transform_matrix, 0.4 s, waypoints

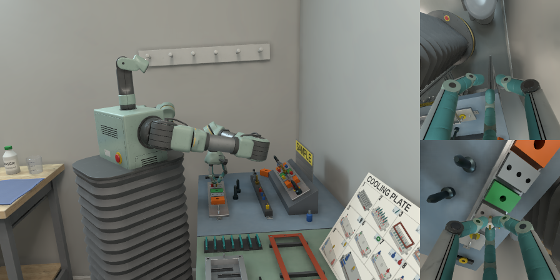R 382 -99 921, 1 0 -100, -77 64 -1, 8, tips 0 -12 146, 11 6 145, -10 6 146. L 378 262 984, 0 0 -100, 39 92 0, 23, tips 0 20 147, 17 -10 147, -17 -10 146. Base. Camera -593 -1238 1502, 62 74 -25, 76 -65 -6
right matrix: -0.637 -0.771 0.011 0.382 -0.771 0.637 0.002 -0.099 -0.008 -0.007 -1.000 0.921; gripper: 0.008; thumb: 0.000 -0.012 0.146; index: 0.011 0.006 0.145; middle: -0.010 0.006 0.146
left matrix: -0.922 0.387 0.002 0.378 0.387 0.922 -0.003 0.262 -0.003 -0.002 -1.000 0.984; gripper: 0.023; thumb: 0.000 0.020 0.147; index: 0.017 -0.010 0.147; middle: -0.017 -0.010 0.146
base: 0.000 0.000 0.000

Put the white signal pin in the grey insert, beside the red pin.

right matrix: -0.636 -0.771 0.010 0.382 -0.772 0.636 0.001 -0.099 -0.007 -0.007 -1.000 0.908; gripper: 0.000; thumb: 0.000 -0.003 0.141; index: -0.001 0.000 0.138; middle: 0.002 -0.001 0.139
left matrix: -0.922 0.387 0.003 0.379 0.387 0.922 -0.002 0.262 -0.003 -0.001 -1.000 0.984; gripper: 0.024; thumb: 0.000 0.019 0.146; middle: -0.018 -0.010 0.147
